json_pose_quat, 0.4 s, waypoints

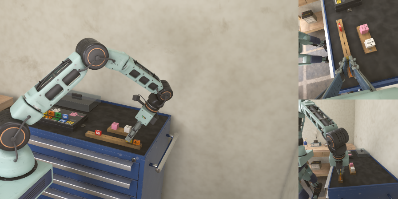R 459 -261 1006, 1 46 -89, 100 -1 0, 7. Base. Camera -683 -659 1700, 89 25 -39, 31 -95 9
{"arm": {"position": [0.459, -0.261, 1.006], "rotation": [0.165, -0.689, -0.686, -0.168], "gripper": 0.007}, "base": [0.000, 0.000, 0.000]}

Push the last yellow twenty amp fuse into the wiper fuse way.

{"arm": {"position": [0.464, -0.228, 1.060], "rotation": [0.165, -0.688, -0.686, -0.168], "gripper": 0.000}}
